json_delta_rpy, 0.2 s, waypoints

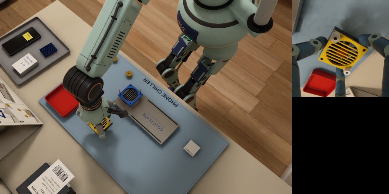R 567 233 66, -1 0 -100, 96 27 -1, 60, tips 0 -32 146, 35 20 146, -36 21 146. Base. Camera 602 598 888, -23 -40 -89, -86 51 -1

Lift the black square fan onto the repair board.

{"arm": {"position": {"x": 1.3, "y": 0.7, "z": -23.0}, "rotation": {"roll": 0.1, "pitch": -0.4, "yaw": 0.0}, "grip": 0.32, "thumb": {"thumb_x": 0.0, "thumb_y": 8.0, "thumb_z": -2.2}, "index": {"index_x": -13.8, "index_y": -6.3, "index_z": -3.7}, "middle": {"middle_x": 12.7, "middle_y": -5.7, "middle_z": -3.0}}, "base": {"forward": 0.1, "left": 0.0, "turn_left": 0.0}}
